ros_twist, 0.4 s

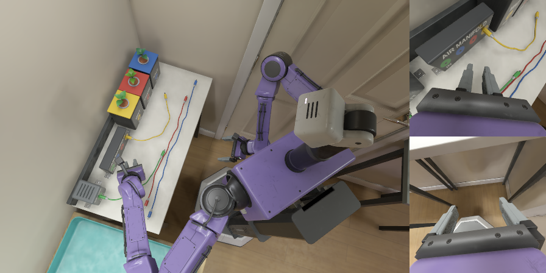R 263 27 818, 47 48 -74, 72 -70 0, 94. L 383 424 925, 63 -15 -76, -22 -97 0, 25. Base. Camera 70 362 1967, 24 -24 -94, -52 -85 8

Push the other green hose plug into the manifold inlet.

right_twist: {linear: {x: 0.000, y: 0.000, z: 0.000}, angular: {x: 0.00, y: 0.00, z: 0.00}}
right_gripper: {position: 0.094}
left_twist: {linear: {x: -0.015, y: -0.122, z: -0.015}, angular: {x: 0.00, y: 0.00, z: -0.68}}
left_gripper: {position: 0.025}
cmd_vel: {linear: {x: 0.000, y: 0.000}, angular: {z: 0.000}}
